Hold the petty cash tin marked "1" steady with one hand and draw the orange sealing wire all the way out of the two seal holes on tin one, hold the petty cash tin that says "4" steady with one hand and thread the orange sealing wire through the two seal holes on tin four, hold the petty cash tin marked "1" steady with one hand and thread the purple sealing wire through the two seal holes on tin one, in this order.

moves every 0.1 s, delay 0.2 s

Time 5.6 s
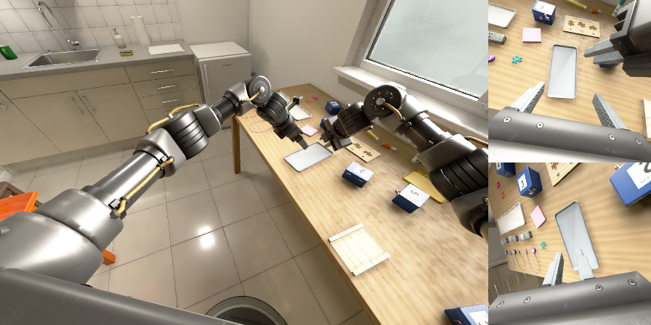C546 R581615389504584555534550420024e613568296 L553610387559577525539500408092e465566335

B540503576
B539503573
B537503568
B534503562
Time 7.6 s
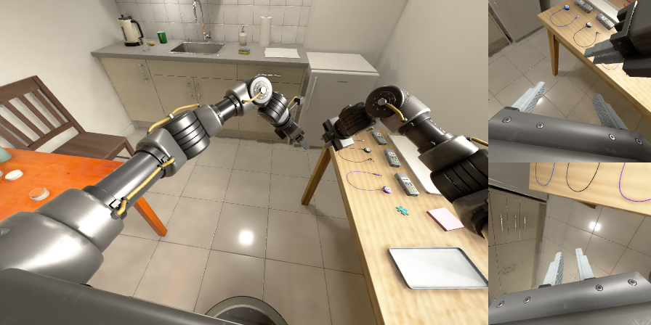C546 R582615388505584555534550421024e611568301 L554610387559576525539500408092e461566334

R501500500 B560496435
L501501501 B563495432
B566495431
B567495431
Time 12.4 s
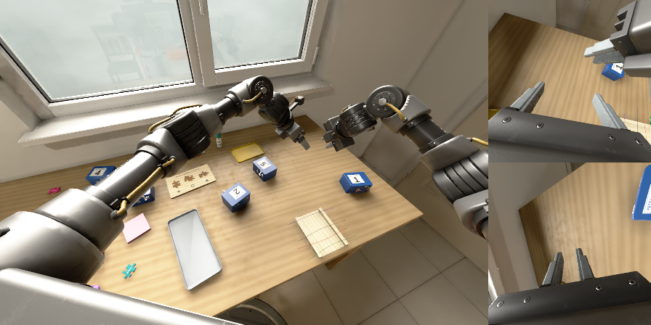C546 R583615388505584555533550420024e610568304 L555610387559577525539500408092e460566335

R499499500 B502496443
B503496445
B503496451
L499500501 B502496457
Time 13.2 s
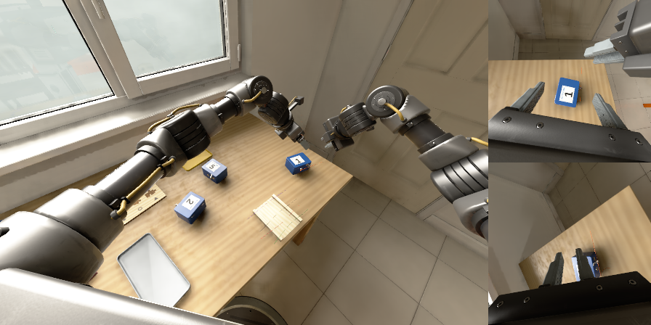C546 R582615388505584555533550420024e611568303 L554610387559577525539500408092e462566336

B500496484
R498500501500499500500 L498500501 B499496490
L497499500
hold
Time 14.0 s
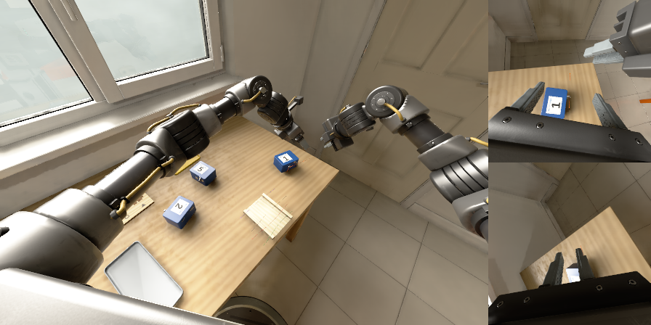C546 R582615389505584555534550421024e612568302 L554610387559577525539500408092e463566337

R471535510500495500500 L471535505500495500500
R471532509500495500500 L473532505500495500500
R483519504 L484519501
L495506499
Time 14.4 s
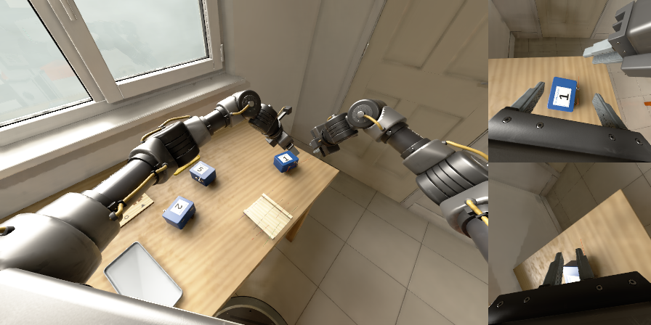C546 R573626392501584555539550422024e608571303 L545621388557577528545500410092e455574337

hold
R501500500
hold
hold
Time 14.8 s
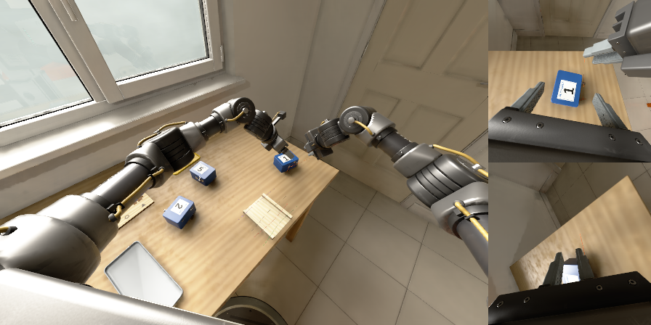C546 R570629393501584555540550423024e605574305 L542624389557577529546500411092e450578337

R499499500 L499500500
R498499500 L498499500
hold
R498500500
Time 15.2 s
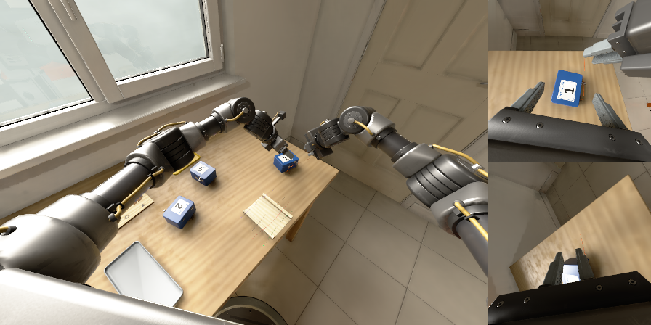C546 R570630393501584555540550423024e605574304 L542624389557577529546500411092e451578337

hold
hold
R498513496498498504500 L500512500
R496525492495496507500 L501524499
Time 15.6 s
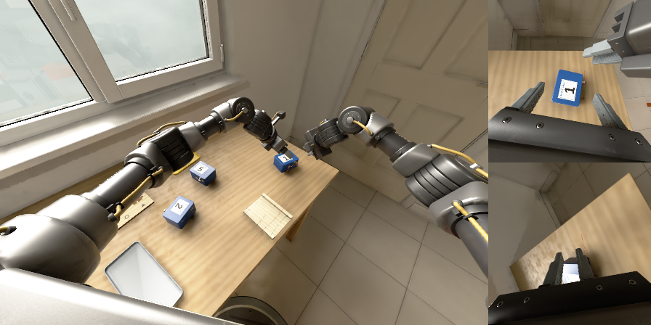C546 R569630393501584555540550423024e605574305 L542624389557577529546500411092e450578337

R496529493495496508500 L501529499500499500500
R496525497497497507500 L501523500
R497521499498498504500 L500520499
R497515502 L500515499
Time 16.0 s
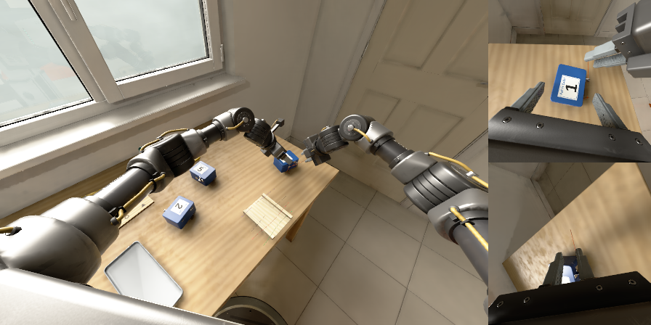C546 R568639390491586550539549422024e605578303 L542634389557577530547500411092e450582336

R498508502 L500510499
R499503501
hold
R501500500500500500476 L500499500500500499460
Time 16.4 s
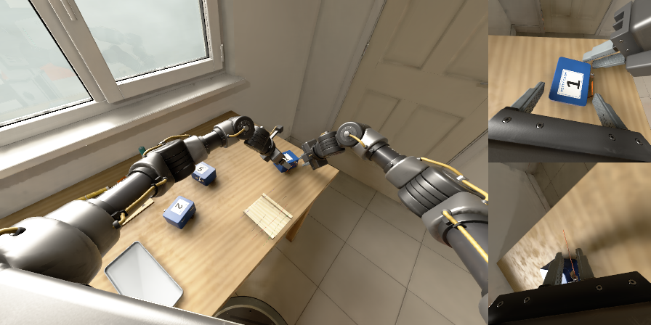C546 R567645391488587549539549422024e604581303 L542639389557577530547500412092e451586334

L500499500500500499460
R500500500 L500500500500500500460
L500500500500500500460
L500500500500500500490
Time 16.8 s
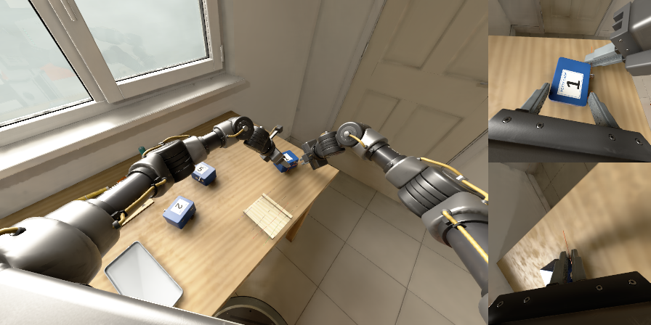C546 R567645391488587549539549422002e604581303 L542639389557576530547500412070e450586334

L500500500500500500490
L500500500500500500490
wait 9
R501499499 L501500500
hold
hold
hold
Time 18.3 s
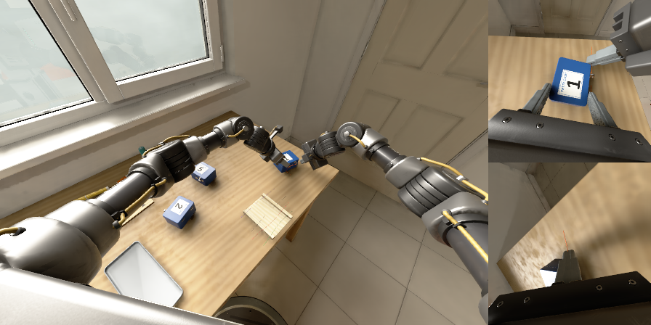C546 R567645391488587549539549422000e604581303 L542639389557576530547500411069e451586334

hold
R508500505
R516500510501500500500
R520499512
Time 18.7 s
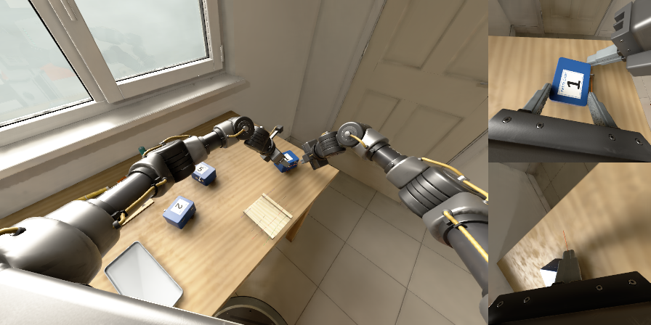C546 R567645391488587549539549422000e604581303 L542639389557576530546500411069e451586334

R519499510500499500520
R511499507
R504499502
hold
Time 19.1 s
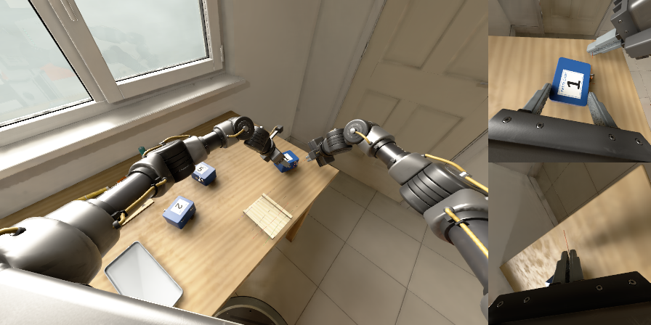C546 R575644396487586549539550422010e604579303 L542639389557576530547500411069e450586334

R499500499501501499500
R491500494501505497500
R483499487501509495500
R479498485502511493500
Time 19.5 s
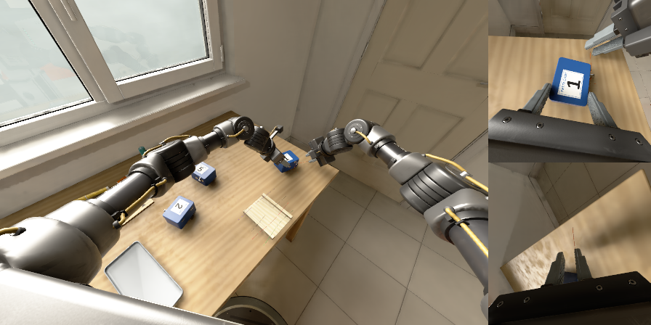C546 R575644395489586550539550422020e604579304 L542639389557576530546500411069e451586334

R481498485502511493500
R488499491501507496500
hold
R500500500
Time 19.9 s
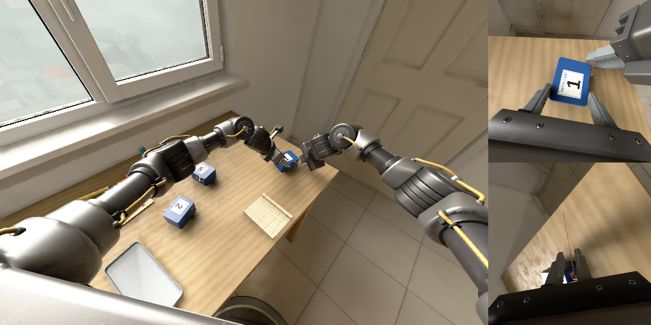C546 R567644389504585552531549418020e602582303 L543639389557576530546500411069e451586334

hold
R500501500
R501505503
R502509506499500500500
R501507505
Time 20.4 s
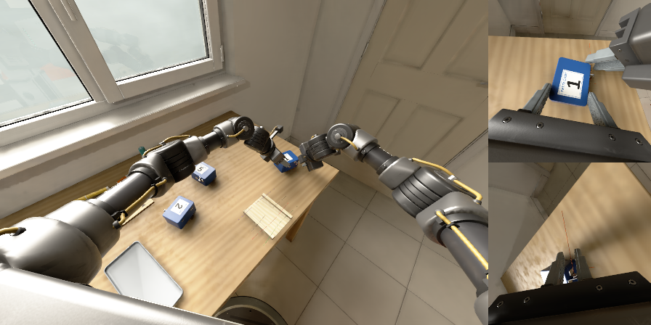C546 R567644389505585552531549418020e601582304 L542639389557576530547500411069e451586334

hold
hold
R500500499500500500480
hold
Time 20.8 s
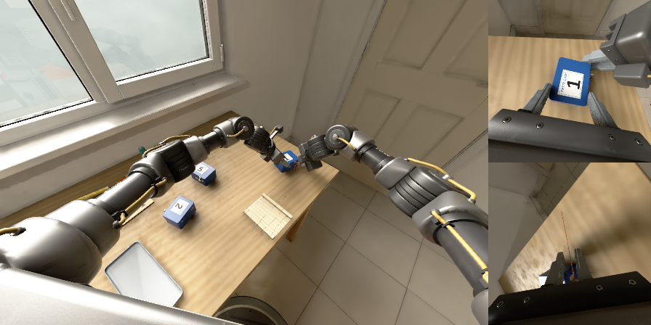C546 R567646391505586551531548418020e599583304 L542639389557576530546500411069e451586334

hold
hold
R501499501501500499500
R506498503503500495500
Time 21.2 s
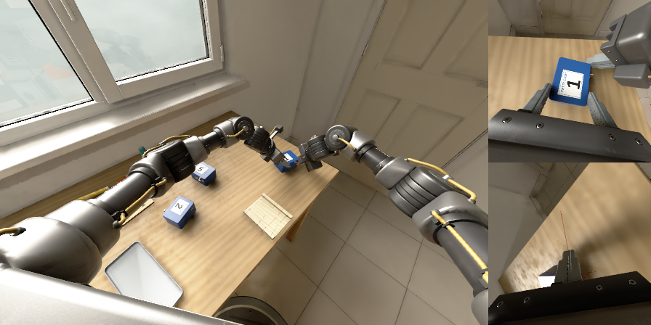C546 R567646391505586551530548418000e600583304 L542639389557576530547500411069e451586334

R512496506505501491500
R517494509506501489500
R519494509506501489500 L498500498
R516496509505501491500
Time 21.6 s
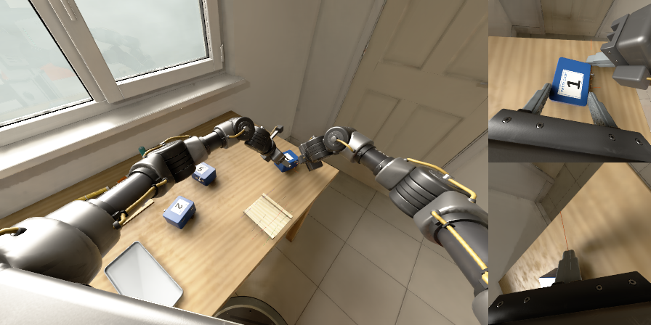C546 R570645393512582555534549420000e600583304 L543639389557576531547500412069e451586334

R516497509505501493500
R517497509
R518496509501500498500
R518497509
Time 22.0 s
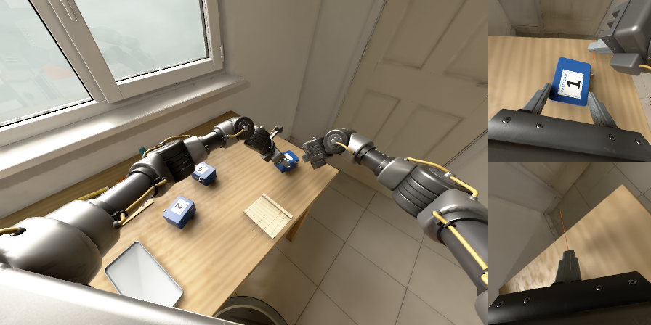C546 R577644396522576561540550423000e601582304 L543639389557576530547500412069e451586334

R517497509
R518495510
R519494510
R513495507
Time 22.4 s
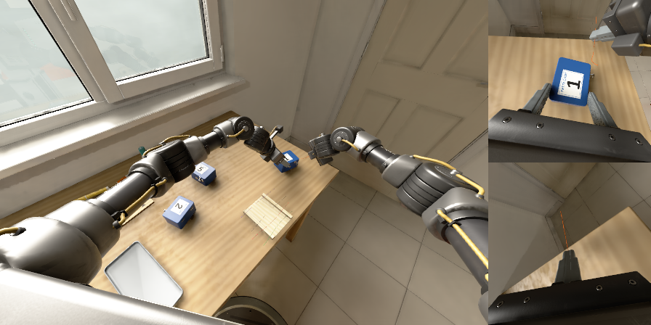C546 R585642400523576561540549423000e602580304 L542639389557576530546500411069e451586334

hold
hold
hold
hold
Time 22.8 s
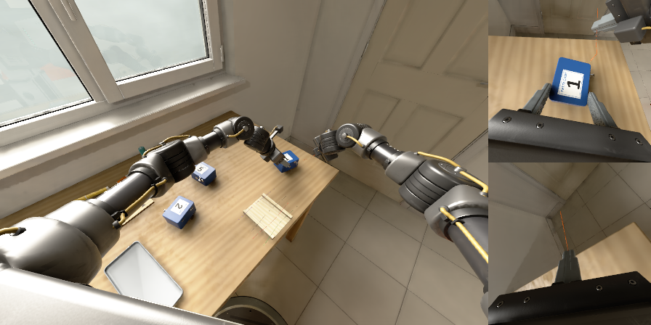C546 R590641403523576561540550423000e603578304 L542639389557576530546500411069e450586334

hold
hold
hold
hold
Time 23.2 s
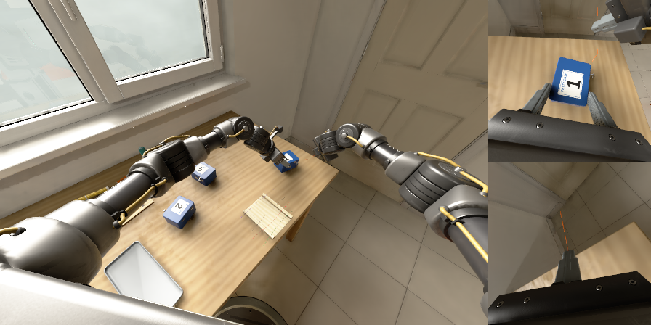C546 R590641403523576561540550423000e603578304 L542639389557576530546500411069e450586334

hold
hold
hold
hold
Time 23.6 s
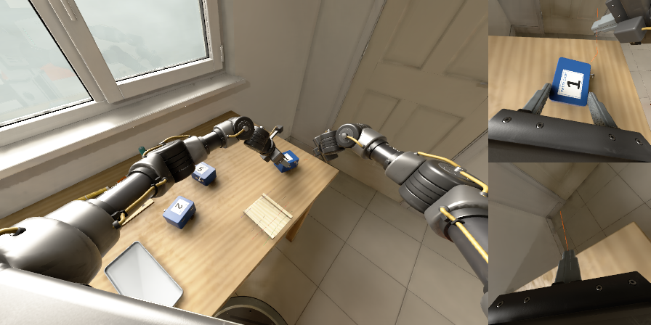C546 R590641403523576561540550423000e603578304 L542639389557576530547500411069e450586334

hold
hold
hold
hold
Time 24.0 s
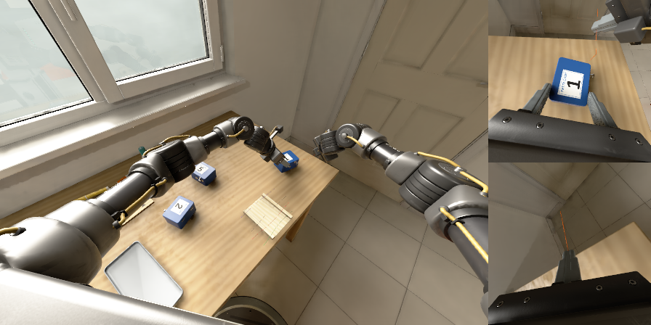C546 R590641403523576561540550423000e603578304 L542639389557576530547500411069e450586334

hold
hold
hold
hold
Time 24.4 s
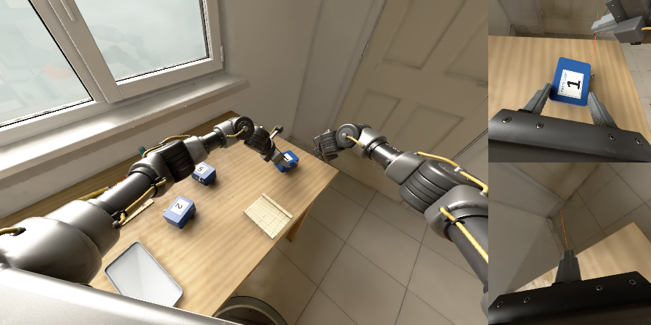C546 R590641403523576561540550423000e603578304 L542639389557576530547500411069e450586334

hold
hold
hold
hold
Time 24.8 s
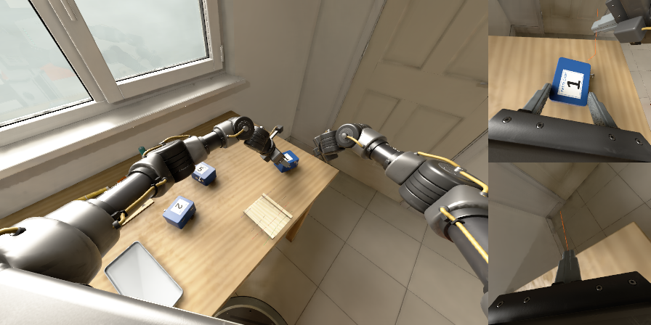C546 R590641403523576561540550423000e603578304 L542639389557576530547500411069e450586334

hold
hold
hold
hold
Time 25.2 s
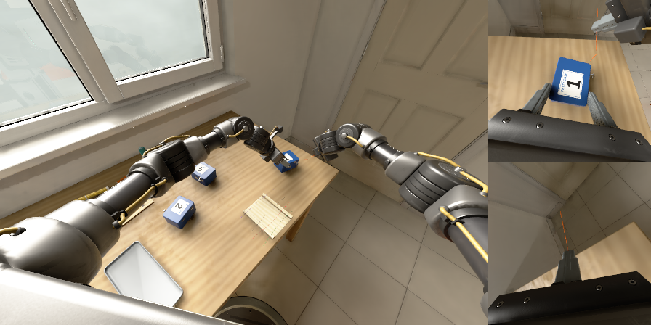C546 R590641403523576561540550423000e603578304 L542639389557576530547500411069e450586334

hold
hold
hold
hold
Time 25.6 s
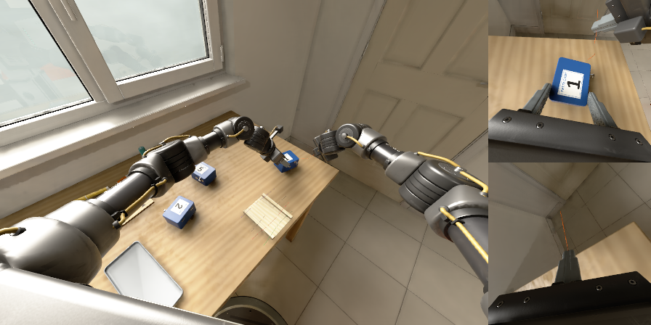C546 R590641403523576561540550423000e603578304 L542639389557576530547500411069e450586334

hold
hold
hold
hold
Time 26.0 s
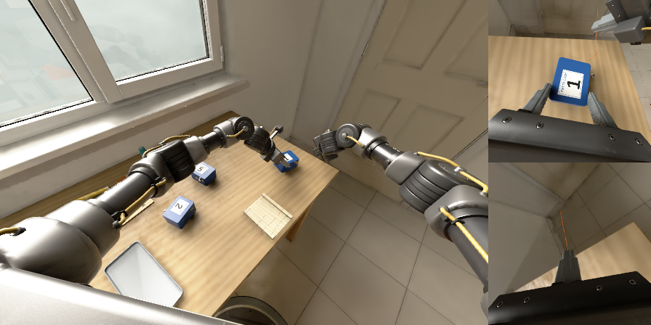C546 R590641403523576561540550423000e603578304 L542639389557576530547500411069e450586334

hold
hold
hold
hold
